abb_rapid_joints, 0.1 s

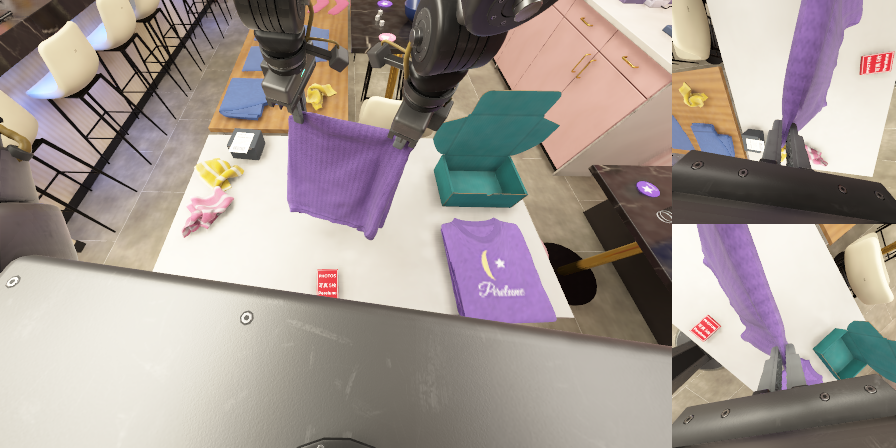R joints 128 11 -108 118 -67 11 -54, 483 -67 436, 31 3 -95, 90 -32 28, 7. L joints 126 19 -111 111 -71 14 77, 530 146 435, 25 2 -97, -94 22 -24, 8. Torso joints 850. Base. Head 8 62. Camera 117 12 747, 46 6 -88, 14 -99 0
T_ROB_R: MoveAbsJ [128.2,10.8,-107.7,118.5,-66.9,10.5,-54.3], vmax, fine, tool0;
T_ROB_R: g_MoveTo 7.5;
T_ROB_L: MoveAbsJ [126.0,18.9,-111.2,110.8,-71.2,13.9,77.4], vmax, fine, tool0;
T_ROB_L: g_MoveTo 7.8;
Set_torso [850.3];
Set_base [0.0,0.0,0.0];
Set_head [7.9,62.0];

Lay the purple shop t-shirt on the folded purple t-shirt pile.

T_ROB_R: MoveAbsJ [128.3,11.3,-107.7,119.0,-66.9,10.4,-54.3], vmax, fine, tool0;
T_ROB_R: g_MoveTo 6.6;
T_ROB_L: MoveAbsJ [126.0,18.6,-111.1,110.6,-71.3,14.0,77.6], vmax, fine, tool0;
T_ROB_L: g_MoveTo 6.2;
Set_base [0.0,0.0,-3.3];
